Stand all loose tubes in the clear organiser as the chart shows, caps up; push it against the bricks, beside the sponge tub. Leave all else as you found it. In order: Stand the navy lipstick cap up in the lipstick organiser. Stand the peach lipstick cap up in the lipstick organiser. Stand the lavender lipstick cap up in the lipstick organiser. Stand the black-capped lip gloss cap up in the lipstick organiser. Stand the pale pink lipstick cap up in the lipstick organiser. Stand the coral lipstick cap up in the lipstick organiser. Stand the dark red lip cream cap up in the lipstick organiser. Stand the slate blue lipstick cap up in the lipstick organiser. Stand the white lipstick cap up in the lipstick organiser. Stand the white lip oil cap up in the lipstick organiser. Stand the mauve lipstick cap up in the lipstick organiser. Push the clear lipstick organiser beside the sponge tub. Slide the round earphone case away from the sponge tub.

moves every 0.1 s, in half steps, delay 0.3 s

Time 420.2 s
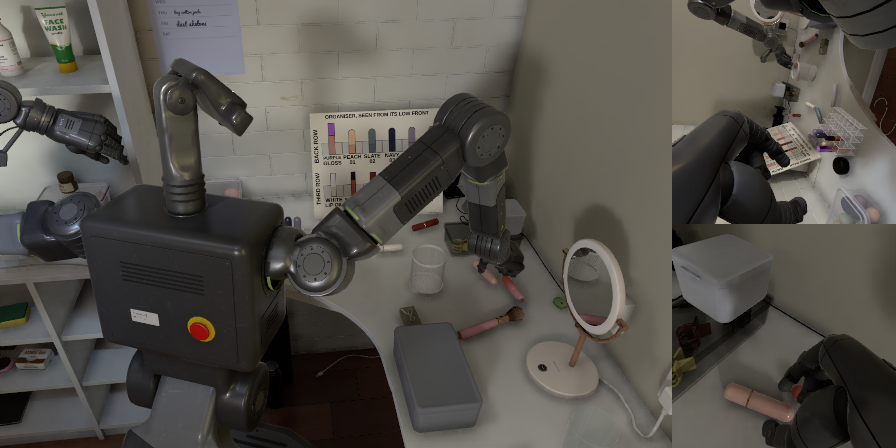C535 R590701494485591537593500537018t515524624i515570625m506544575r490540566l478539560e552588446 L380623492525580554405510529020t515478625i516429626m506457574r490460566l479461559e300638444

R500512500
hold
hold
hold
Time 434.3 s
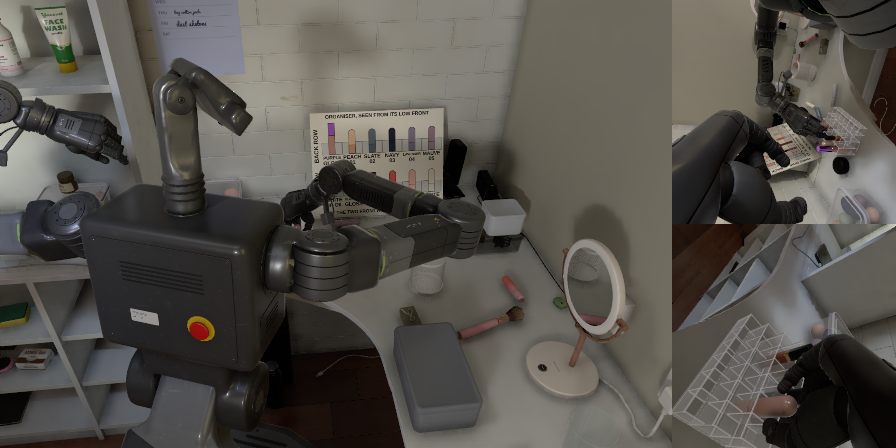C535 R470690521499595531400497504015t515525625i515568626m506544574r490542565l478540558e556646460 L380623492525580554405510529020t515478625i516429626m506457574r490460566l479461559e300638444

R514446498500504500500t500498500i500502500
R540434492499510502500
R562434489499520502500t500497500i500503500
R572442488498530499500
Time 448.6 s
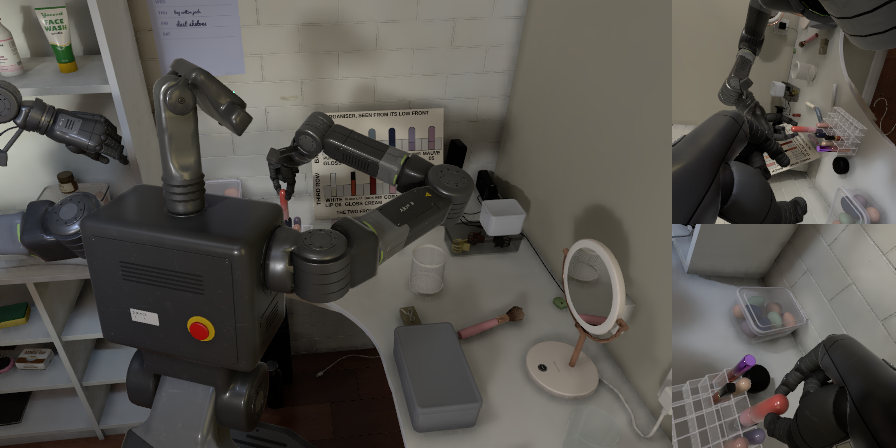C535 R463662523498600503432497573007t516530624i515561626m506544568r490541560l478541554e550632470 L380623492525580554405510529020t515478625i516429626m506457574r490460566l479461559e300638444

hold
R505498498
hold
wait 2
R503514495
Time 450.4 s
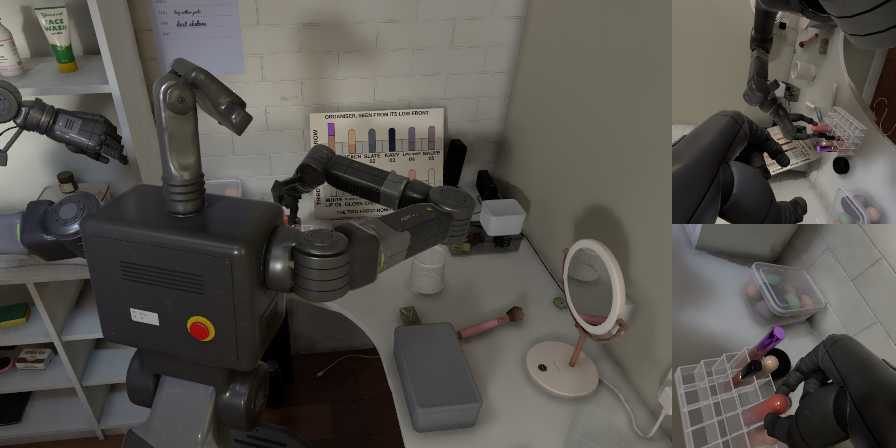C535 R464682522497600503432496573007t516530624i515561626m506544568r490541560l478541554e552642467 L380623492525580554405510529020t515478625i516429626m506457574r490460566l479461559e300637444

Rt500498500i499502500
Rt500497500i499503500
Rt500495500i499507500m500500501r500500501l500500501
Rt500497500i500505499m500500502r500500502l500499502
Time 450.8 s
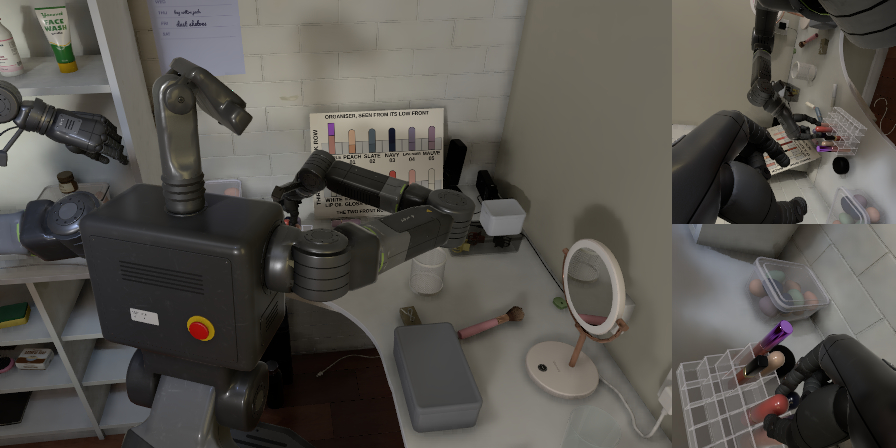C535 R464684522497600503432496573009t515529625i516562626m506544568r490541560l478541554e552643466 L379623492525580554405510529020t515478625i516429626m506457574r490460566l479461559e300637444

Rt500499500m500500505r500500503l501498503
Rt500501500m500500505r499500503
Rm500499503r500500502l501499503
Rm500500502r500500502l500500502
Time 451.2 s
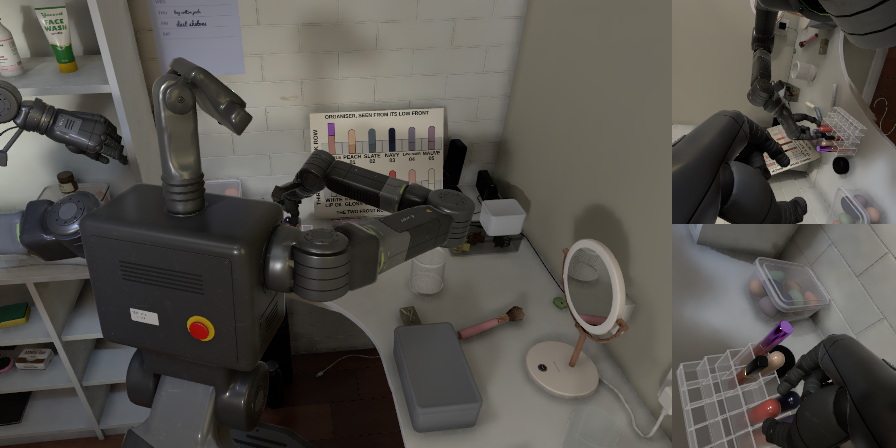C535 R464684522497600503432496573016t515525625i515567626m506543569r490541561l478541555e552643466 L379623492525580554405510529020t515478625i516429626m506457574r490460566l479461559e300637444

Ri500499500r500500502
Rl500500501
Rr500499501
Rr500499501
R503488499
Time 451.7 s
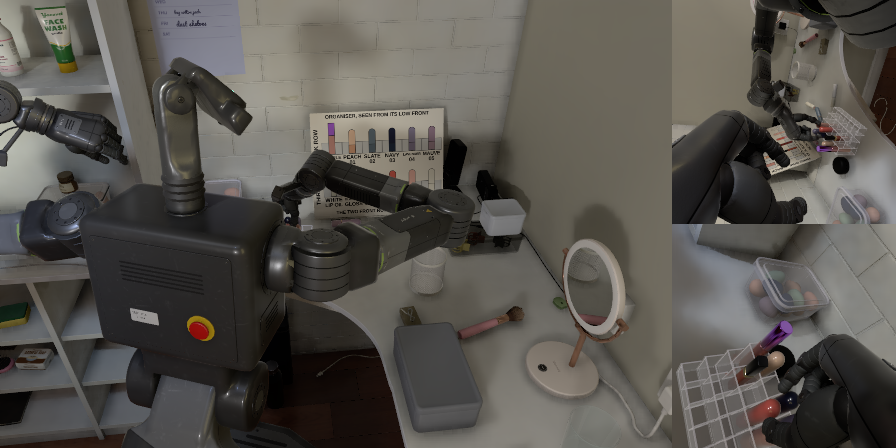C535 R464684522497600503432496573015t515526625i515568625m506543574r490540565l479539559e552643466 L379623492525580554405510529020t515478625i516429626m506457574r490460566l479461559e300637444

R503470499
R518456505t500498500i500502500
R547454513
R578464523501504498500
R600476529502506496500
R607490533503508495500
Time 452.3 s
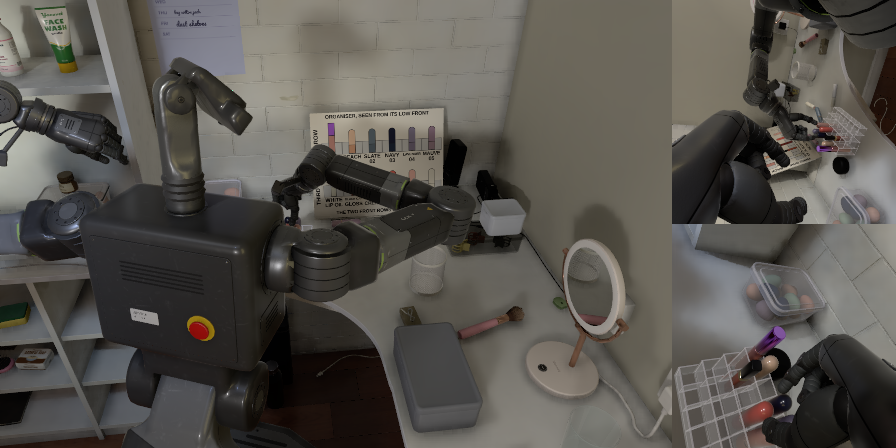C535 R465680522497600503432496573015t515525625i515568625m506543574r490540566l479539560e552641466 L379623492525580554405510529020t515478625i516429626m506457574r490460566l479461559e300637444

R609500534503508495500
R609508534503510495500
R609514534504512493500e522496462
R610518535504512493500
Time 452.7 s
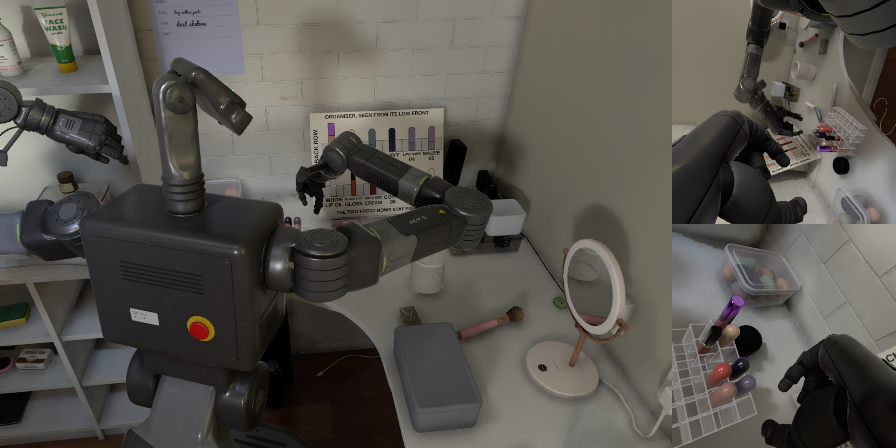C535 R482674528500600505435496575018t515524625i515570625m506543574r490540566l479539560e558638458 L380623492525580554405510529020t515478625i516429626m506457574r490460566l479461559e300637444

R610522535504512493500
R607524533502512492500
R605528532503512490500
R605530532505512491500
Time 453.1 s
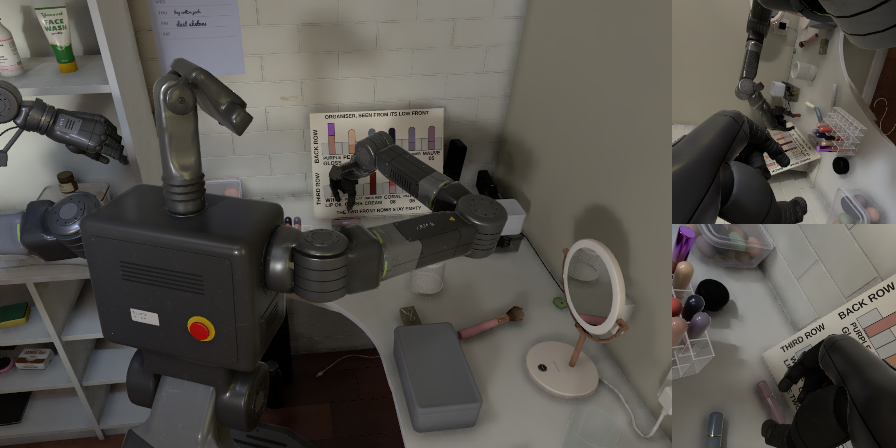C535 R503677535504600507440497580018t515524625i515570625m506543574r490540566l479539560e563638451 L380623492525580554405510529020t515478625i516429626m506457574r490460566l479461559e300638444

R607532533504512493500
R605532532504510493500e501504498
R603534531502510492500
R603532531502510492500
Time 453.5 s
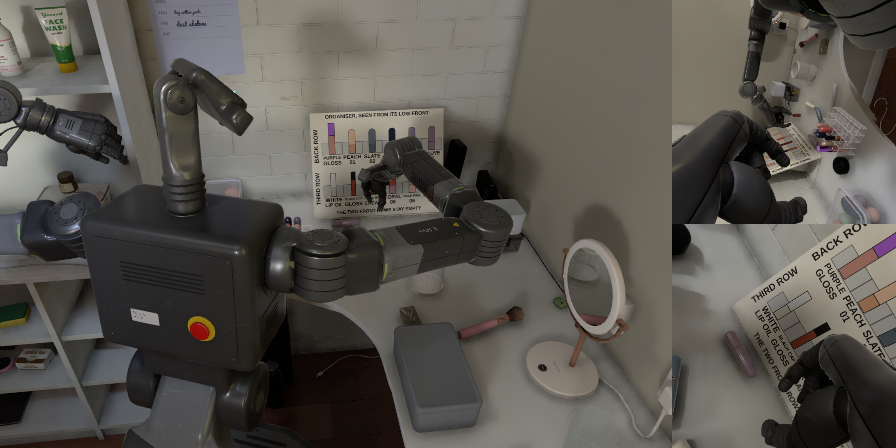C535 R524682542510599508447499584018t515524625i515570625m506543574r490540566l479539560e564640447 L380623492525580554405510529020t515478625i516429626m506457574r490460566l479461559e300638444

R602534533502510492500
R594530531503508495500
R585526526503506495500
R564518520
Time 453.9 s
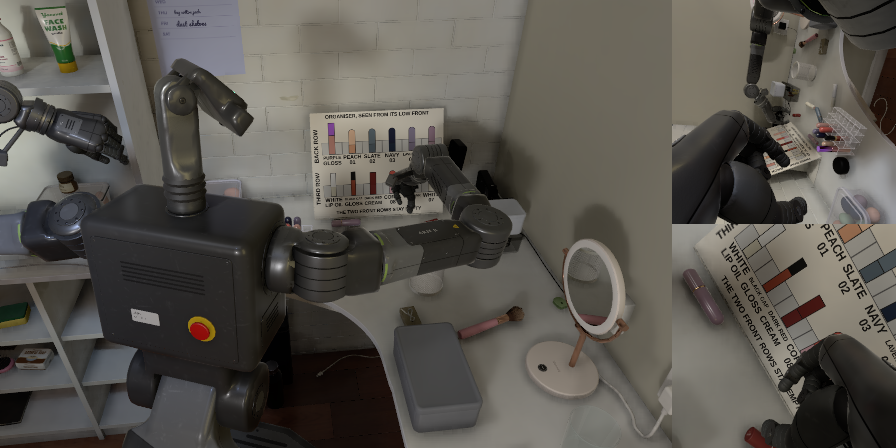C535 R547690549515598508453500588018t515524625i515570625m506543574r490540566l479539560e563642449 L380623492525580554405510529020t515478625i516429626m506457574r490460566l479461559e300638444

R543510513
R524504506
R511500501
hold
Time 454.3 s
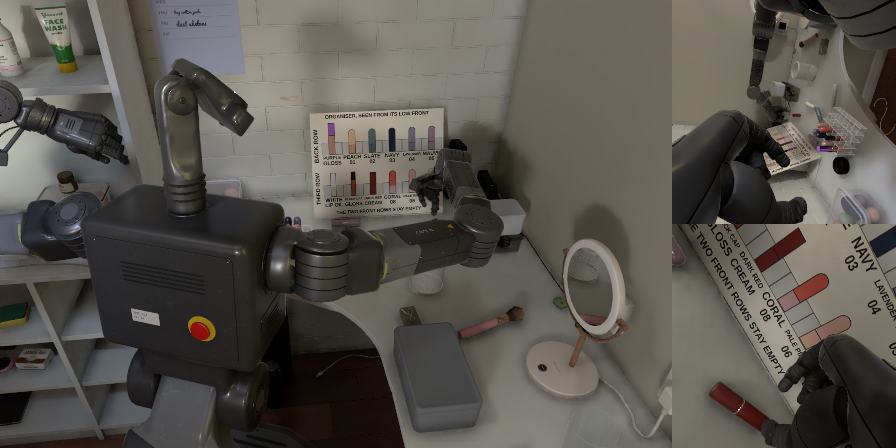C535 R563695555518598509456500590018t515524625i515570625m506543574r490540566l479539560e561644453 L380623492525580554405510529020t515478625i516429626m506457574r490460566l479461559e300638444

R500498500
hold
R500500500
R501512498500502500500
R502528496
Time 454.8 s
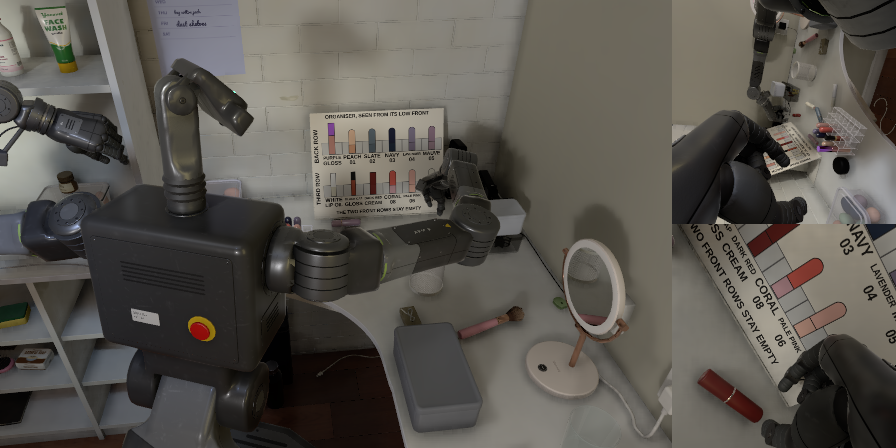C535 R565695555518598509456500590018t515524625i515570625m506543574r490540566l479539560e560645454 L380623492525580554405510529020t515478625i516429626m506457574r490460566l479461559e300638444

R500540496500502500500
R499542497
R498538499e496510500
R500528500
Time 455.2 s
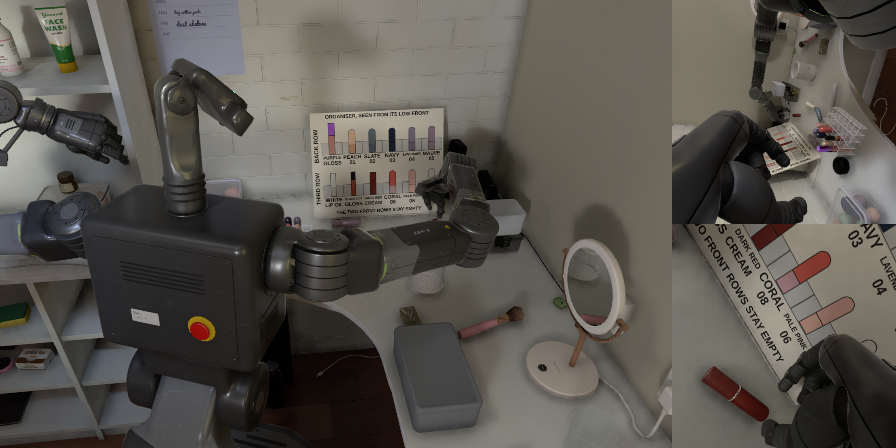C535 R565699555519598508457500590018t515524625i515570625m506543574r490540566l479539560e560646454 L380623492525580554405510529020t515478625i516429626m506457574r490460566l479461559e300638444

R501516498
R501510498
hold
hold
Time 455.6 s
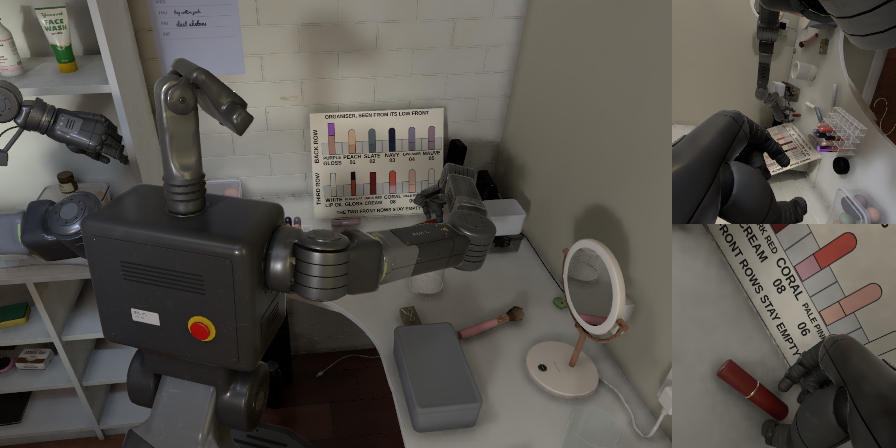C535 R565706555519598509457500590018t515524625i515570625m506543574r490540566l479539560e559648454 L380623492525580554405510529020t515478625i516429626m506457574r490460566l479461559e300638444

hold
Rt500499500
R498500499t500504500i500498500
Rt500506500i500495500
hold
R501500498t500506500i500495500
Rt500505500i500495500
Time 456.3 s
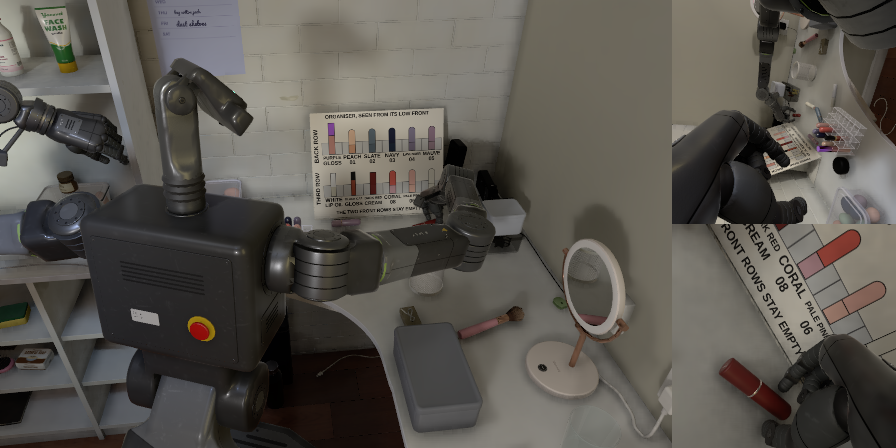C535 R565707555519598509457500590017t515524625i515569625m506543574r490540566l479539560e559649454 L380623492525580554405510529020t515478625i516429626m506457574r490460566l479461559e300638444

Rt500505500i500495500
Rt500506500i500494500
Rt500501500i500496500
R501498498t500502499i500498499
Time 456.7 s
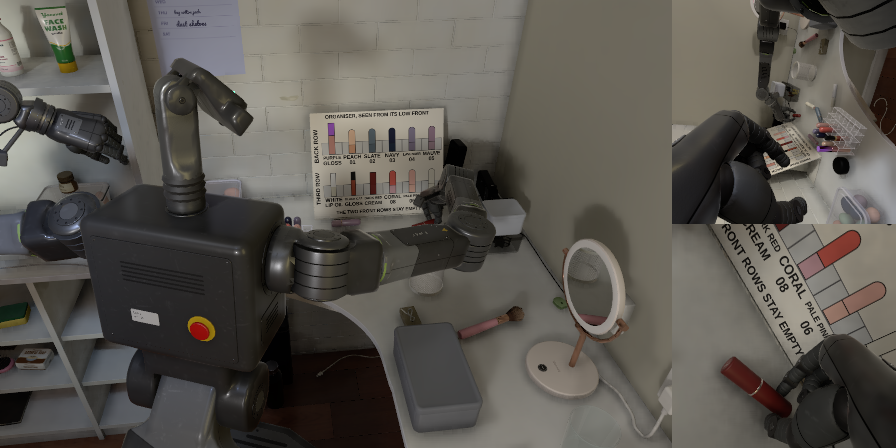C535 R565707555519598509457500590008t515531625i515564626m506543574r490540566l479539560e559649454 L380623492525580554405510529020t515478625i516429626m506457574r490460566l479461559e300638444

R499490497t501502499m500500499r500500499l500500499
R496478495
R489460494500500504500
R480448492496500512500
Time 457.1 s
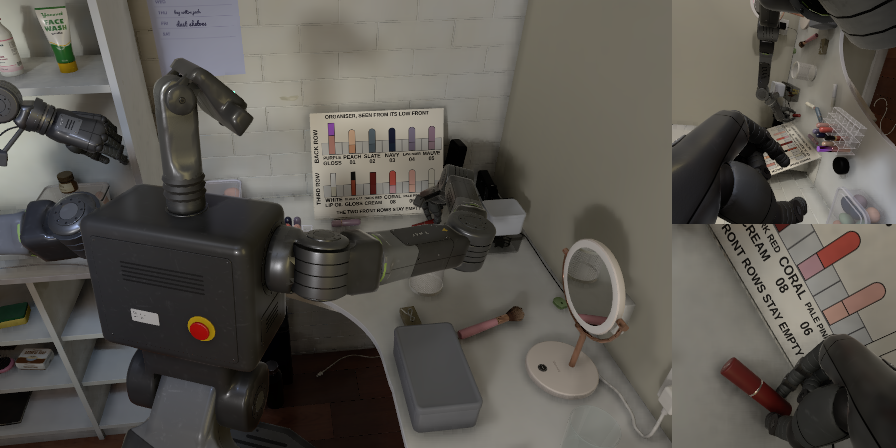C535 R565706554519598509457500590006t515531625i515562626m506543574r490540566l479539559e559649454 L380623492525580554405510529020t515478625i516429626m506457574r490460566l479461559e300638444

R469446486493500519500
R462452482489500521500
R457464478489500521500
R455472479490500520500
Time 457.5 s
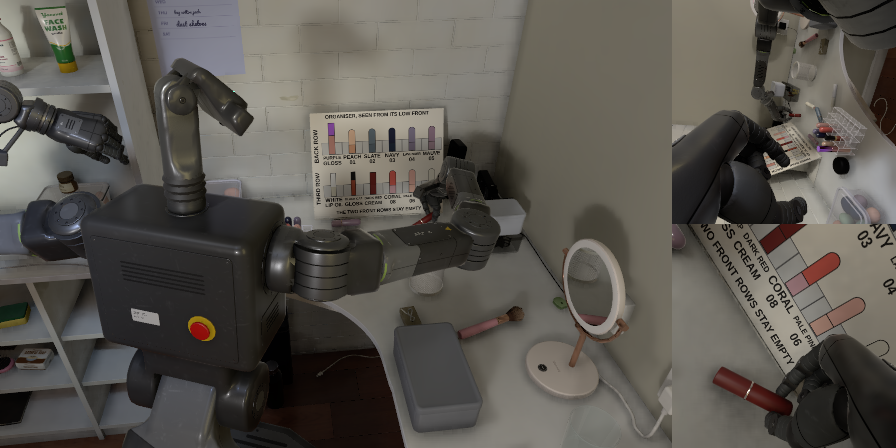C535 R561698553512599506457499590006t515532625i515562625m506543573r490540565l478539559e561646452 L380623492525580554405510529020t515478625i516429626m506457574r490460566l479461559e300638444

R461486480492500516500
R469492486494500511500
R482498491
R493498496
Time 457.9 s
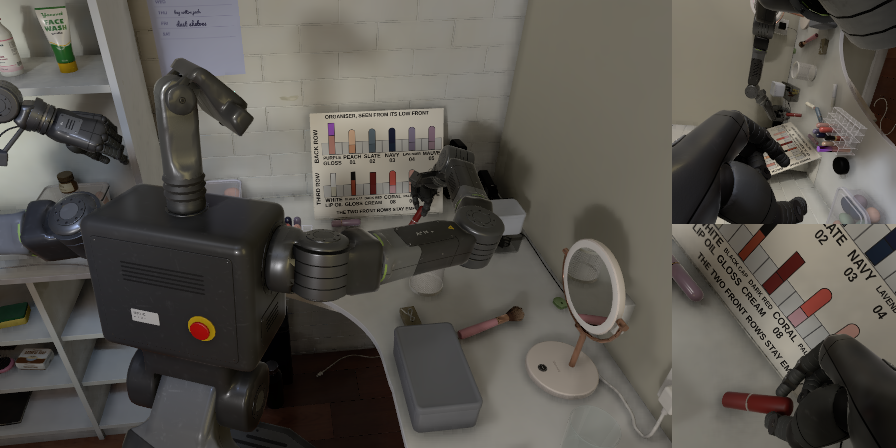C535 R553693549501600500457500590006t515532625i515562625m506543573r490540565l478539559e562644451 L380623492525580554405510529020t515478625i516429626m506457574r490460566l479461559e300638444

hold
hold
Rt499502499m500500499r500501499
hold
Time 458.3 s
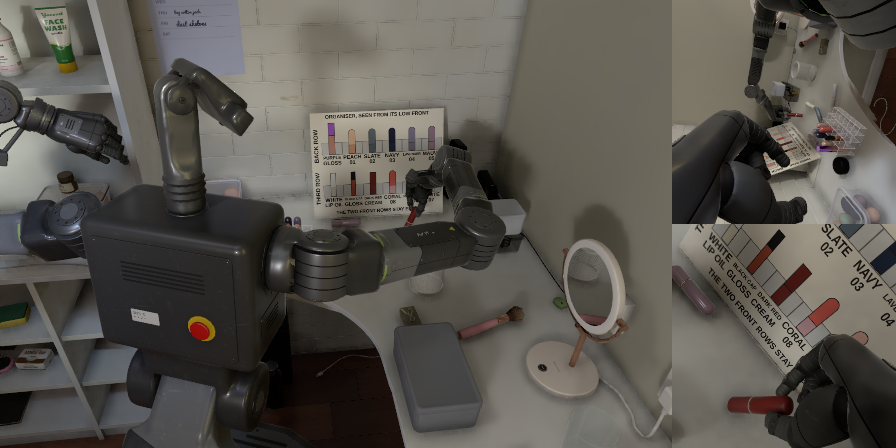C535 R550692547498600498457500590006t515532625i515562625m506543573r490540565l478539559e562644450 L380623492525580554405510529020t515478625i516429626m506457574r490460566l479461559e300638444

R498498499
hold
hold
R500498500
hold
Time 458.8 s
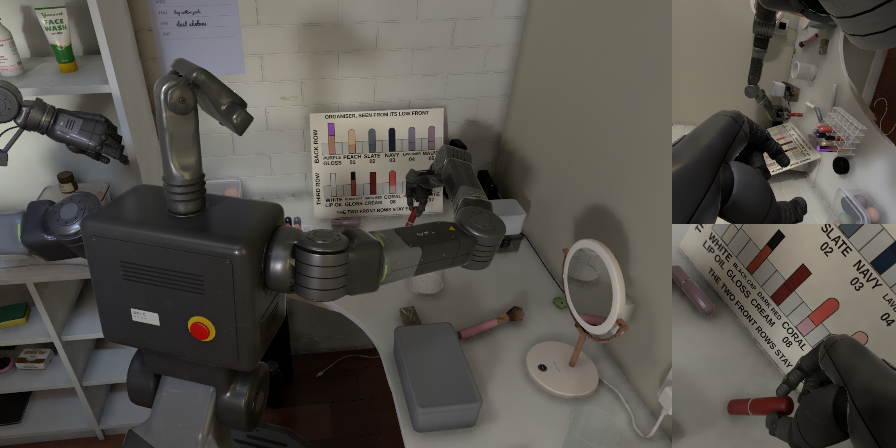C535 R550692548497600498457500590006t514532624i515562625m506544572r490541564l478539559e562644450 L380623492525580554405510529020t515478625i516429626m506457574r490460566l479461559e300638444

hold
Rt501505499i501495499m500500499r500500499l500501499
R498496499m500500498r500500498l501501498
R490482497m500500497r500500497
R479466493t501505499m500500497l500501498e506480492
R451452486503506499500i500496499
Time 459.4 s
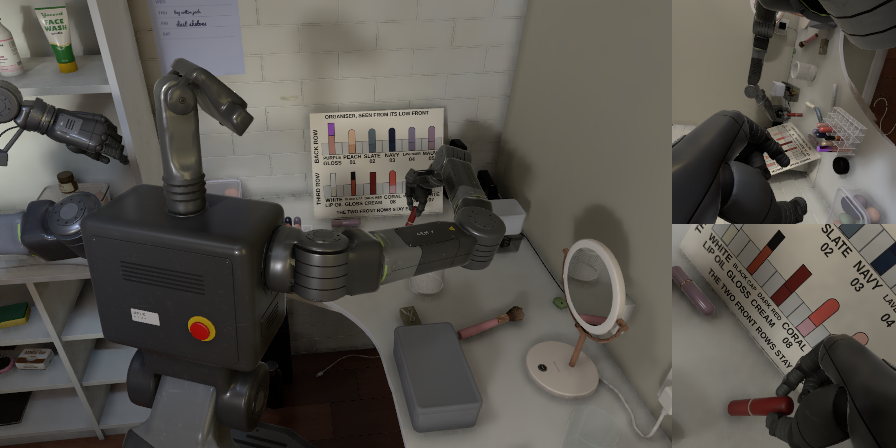C535 R550692548498600498457500590006t514532624i515562625m506544572r490541564l478539558e562644451 L380623492525580554405510529020t515478625i516429626m506457574r490460566l479461559e300638444

R426448477503512495500l500500499
R407446472505518491500
R399444472506522489500t501506499i501495499m500500499r500501499l501500499
R398446472506526488500t501507498i501494498m500500498
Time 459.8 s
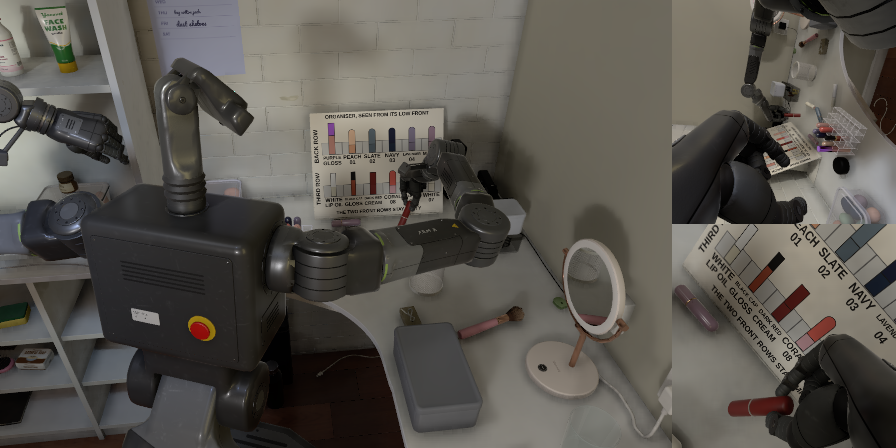C535 R541685545499600500461500592006t515532624i515562626m507544569r490541561l478540556e564640448 L380623492525580554405510529020t515478625i516429626m506457574r490460566l479461559e300638444

R395448472505528487500i501493498r500501498l500501498
R395448472506528485500t501508498i501492498m500500497r499501498
R395452472504530484500t501509498i501492498r499501497l500500498e470468561
R395454472504532484500m500500497l500501498e458464577
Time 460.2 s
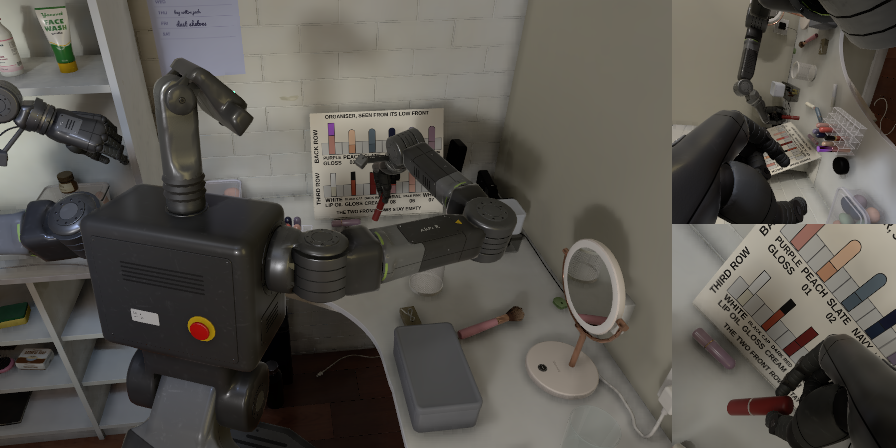C535 R522674540508600503476499597005t515533624i516562625m507544567r490542560l479540555e564635448 L380623492525580554405510529020t515478625i516429626m506457574r490460566l479461559e300638444

R395456472502532483500m500501498r500501498e444462590
R390462472501530485500m500501498r500501498l500501498e429462598
R390466472499530484500
R389472471499528484500e394448600
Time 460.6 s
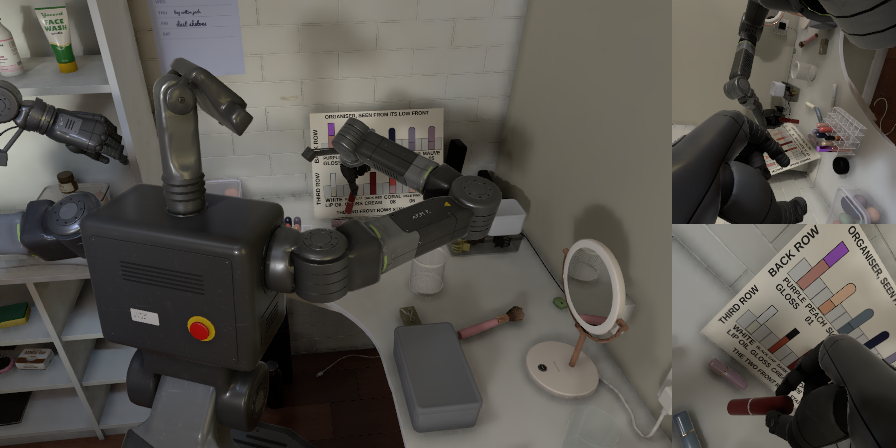C535 R502666534520598504496497600005t515533625i515562626m507544564r490543557l478542552e557629461 L380623492525580554405510529020t515478625i516429626m506457574r490460566l479461559e300638444

R387478470498528483500e381422589
R389490471497526485500e370404572
R391498471498524487500e365408556
R406510473498518490500e374426538
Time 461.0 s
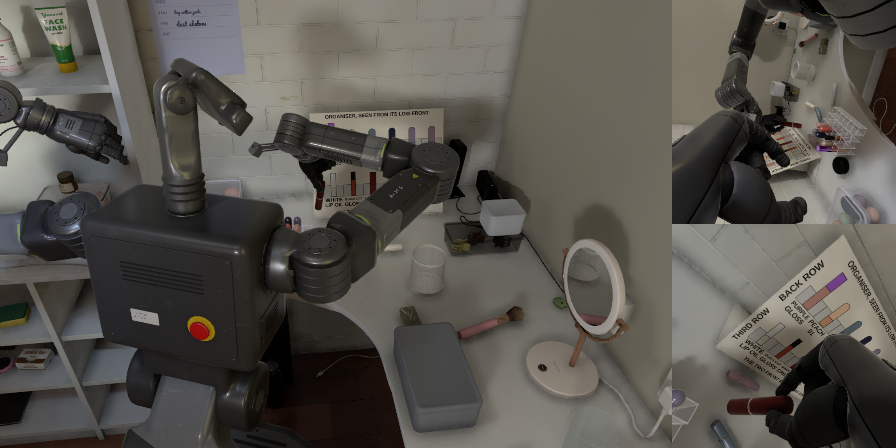C535 R483660529529596500513496599005t515533625i515562626m507545563r490543556l478542551e543623476 L380623492525580554405510529020t515478625i516429626m506457574r490460566l479461559e300638444

R425516479498514495500e395444524
R449518485499508497500e429462510
R469514491e453476505
R485508494t500507498i501493498
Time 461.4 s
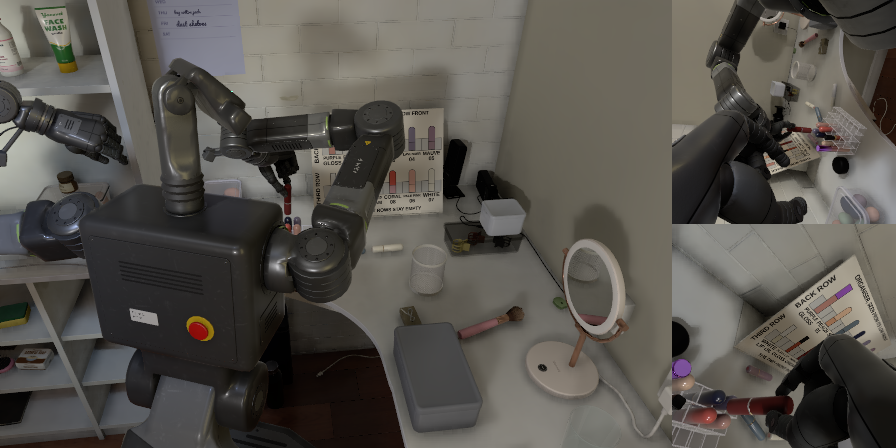C535 R461661523537593494528495596005t515533625i515562626m507545563r490543556l478542551e514603488 L379623492525580554405510529020t515478625i516429626m506457574r490460566l479461559e300637444

Rt500504499i501495499m500500501r500499501l501499501
Rm500499502r500499502l501499502
Ri500496499m500499503r500499503l501499503
Rm500499503r500499503
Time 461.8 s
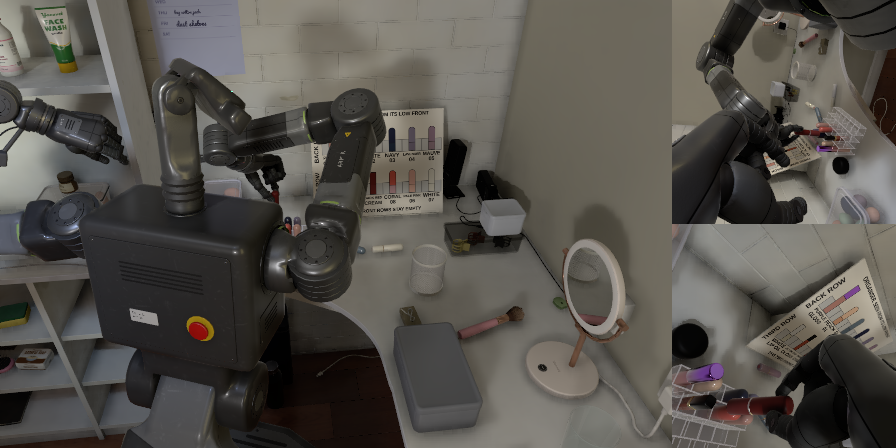C535 R457663522538592493529495595006t515533625i515562626m507545563r490543556l478542551e508600488 L380623492525580554405510529020t515478625i516429626m506457574r490460566l479461559e300637444

hold
R503498499
R505498498
hold
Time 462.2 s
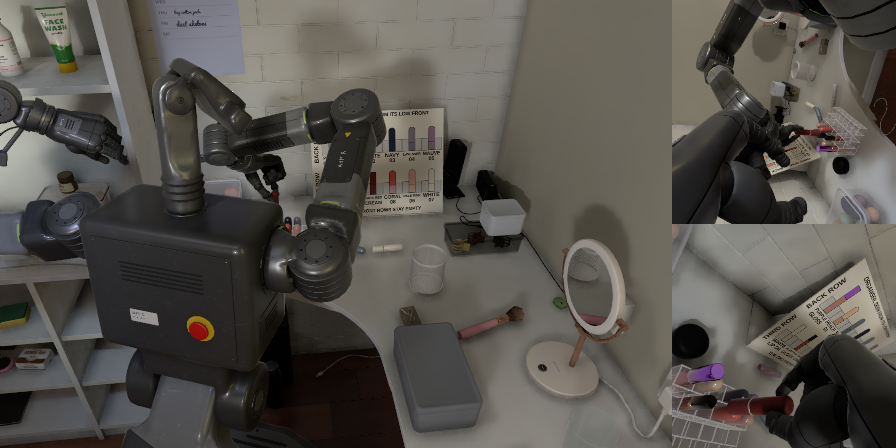C535 R457663522537592493529495596005t515532625i515562626m507544566r490542559l479541554e508600488 L380623492525580554405510529020t515478625i516429626m506457574r490460566l479461559e300637444

hold
hold
R500516500499500497500e484492501
R500532500498500495500e474490502
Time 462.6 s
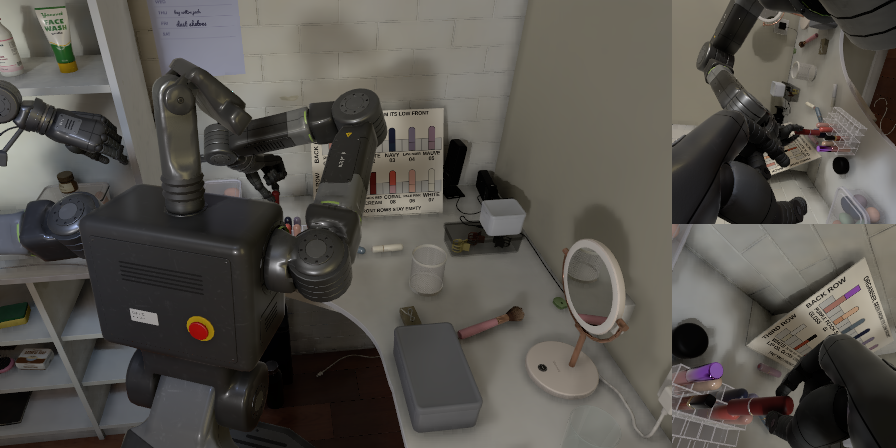C535 R457663522537593493529495596005t515532625i515562626m507544567r490541560l479541554e508600488 L380623492525580554405510529020t515478625i516429626m506457574r490460566l479461559e300637444

R500548500e474502507
R500554500
R501552498
R501544498
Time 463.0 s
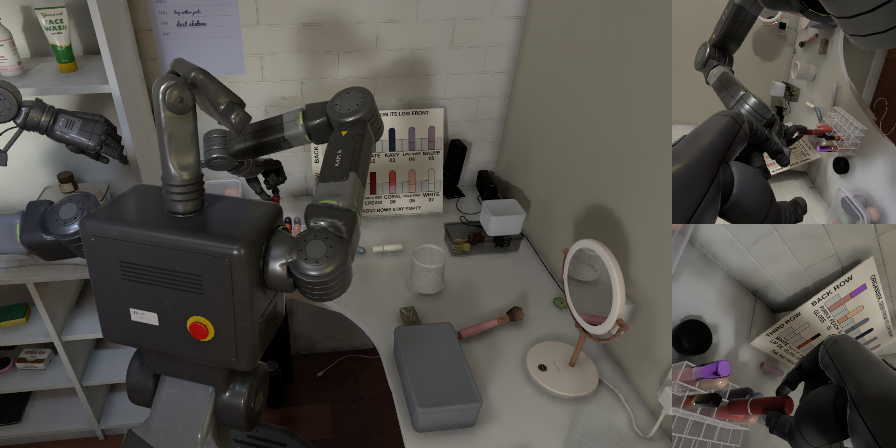C535 R457667522540592492529495596005t515532625i515562626m507544567r490541560l479541554e506599488 L379623492525580554405510529020t515478625i516429626m506457574r490460566l479461559e300637444

R503538499
R501540498e496534512
R503542499e498542512
R501546498e500550513
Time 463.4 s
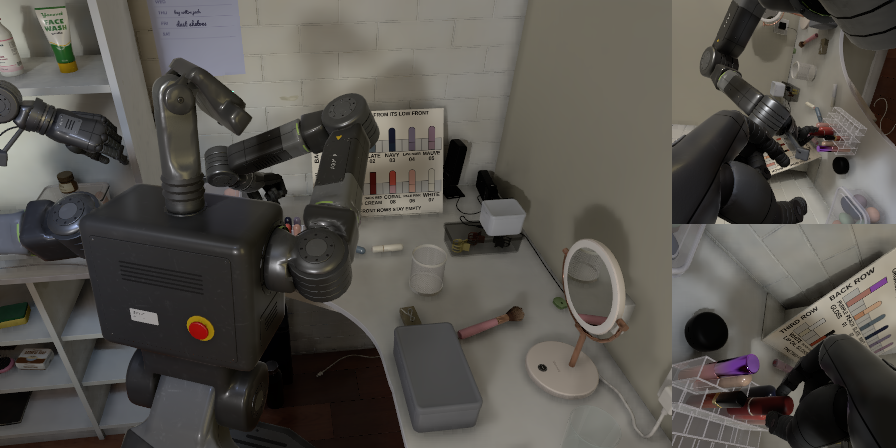C535 R457677522540591492529495596005t515532625i515562626m507544567r490541560l479541554e504604491 L380623492525580554405510529020t515478625i516429626m506457574r490460566l479461559e300637444

R502538501e499546511
R501528498t500503499m500500501l500500501e503540508
R503512499t500501500i500499500l500500501
Rt500499500i500501500m500500499l500500499
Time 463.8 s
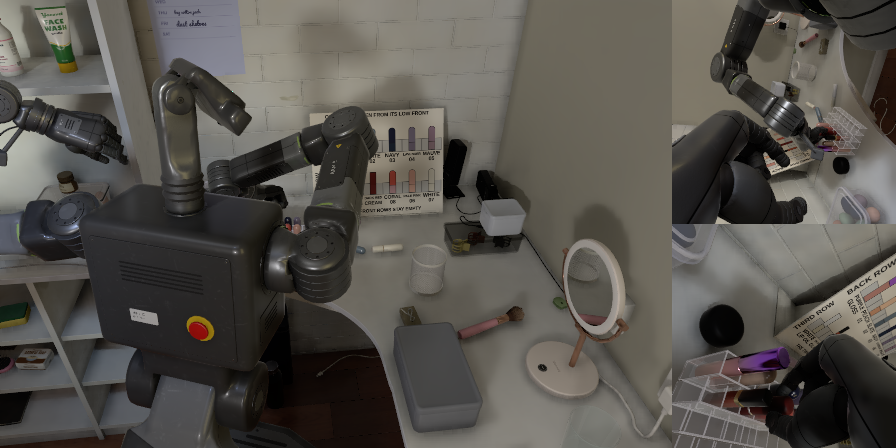C535 R457686522540591492529495596005t515532625i515562626m507544567r490541560l479541554e504611493 L380623492525580554405510529020t515478625i516429626m506457574r490460566l479461559e300637444

Rt500499500i500502500m500500499l500500499
Rt500498500i500502500
Rt500497500i499503500
Rt500495500i499504500m500500502r500500501l501500501
Ri500503500m500500504r500500502l501499503
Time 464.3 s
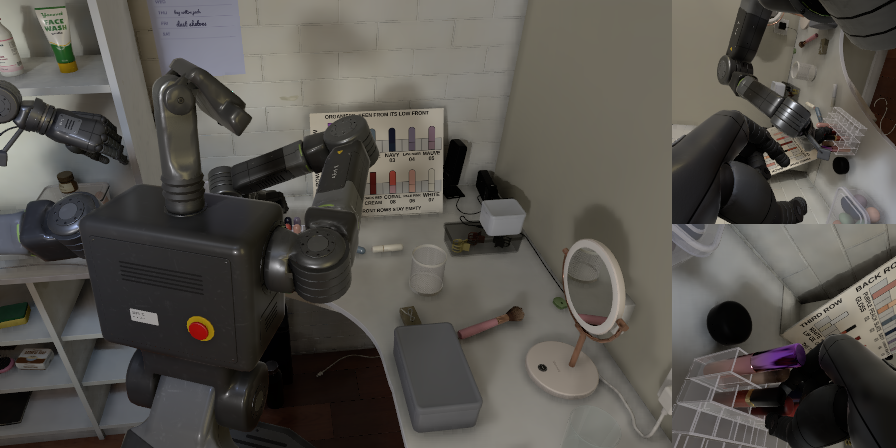C535 R457689522540591492529495596008t514531625i515564626m507544566r490541560l478541554e504616494 L379623492525580554405510529020t515478625i516429626m506457574r490460566l479461559e300637444

Rm499500505l501498503
Rm499500505r500500502l500498503
Rt501500500m500500502r500500502l500499502
Rm500500502r500500502l500500502
